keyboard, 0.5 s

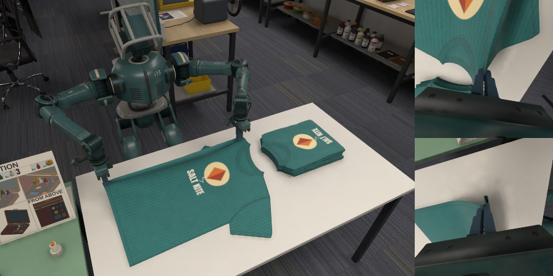R -428 965 826, 2 100 -3, -43 3 90, 4. L 146 964 1095, 2 100 -3, -42 4 90, 4. Base. Camera 1084, 0 66 75, 100 1 0

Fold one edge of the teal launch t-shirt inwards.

R> a6 r70 w11 k2 l1 L> a5 r71 w11 k2 l1
